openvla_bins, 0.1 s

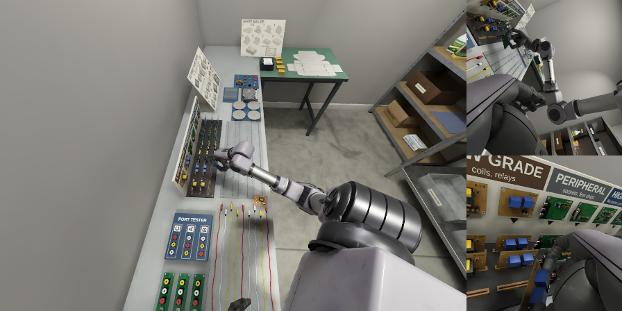R -79 56 827, -20 66 72, -74 -59 33, 24, tips 15 20 109, 23 74 109, 5 45 62, -12 43 56, -28 40 51. L 51 448 390, 92 -39 -1, 28 69 -67, 96, tips 15 12 123, 26 -105 124, 5 -106 125, -16 -106 122, -40 -102 103. Base. Head -57 57. Camera 805, 0 -54 -84

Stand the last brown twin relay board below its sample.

124 128 128 123 128 159 24 128 128 128 128 128 128 128 128 128 128 128 128 128 128 128 128 128 128 128 128 128 255 128 128 128 128 128 128 128 128 128 128 128 128 128 128 128 128 128 128 128 128
